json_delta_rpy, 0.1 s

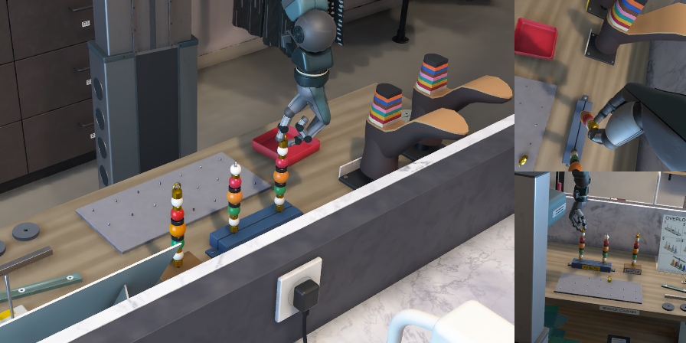R 635 -17 197, -20 -57 -80, 26 75 -60, 4, tips 14 33 124, 16 58 124, 7 44 65. Base. Camera 1838 -827 1048, -72 44 -54, 50 86 4

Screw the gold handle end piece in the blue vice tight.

{"arm": {"position": {"x": 1.3, "y": -1.1, "z": 0.3}, "rotation": {"roll": 0.0, "pitch": -0.1, "yaw": -11.9}, "grip": 0.00, "thumb": {"thumb_x": 0.3, "thumb_y": 1.0, "thumb_z": -0.6}, "index": {"index_x": 0.3, "index_y": -1.1, "index_z": -0.5}}}
